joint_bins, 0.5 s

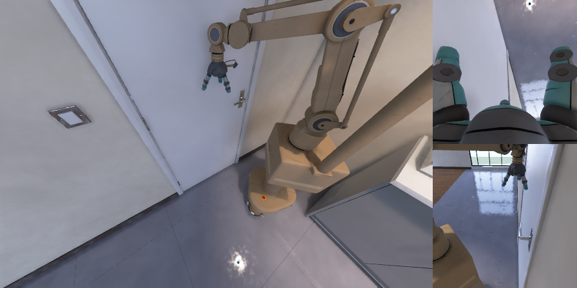R joints 8 20 98 0 90 -98, 580 -74 1205, 0 0 -100, 0 100 0, 133, tips 0 -80 120, 70 40 120, -70 40 120. Torso joints 128. Camera 424 613 1486, 16 -65 -74, -97 -23 -1

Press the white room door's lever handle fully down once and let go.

128 128 126 128 128 128 255 128 128 128 128 128 128 128 128 128 112
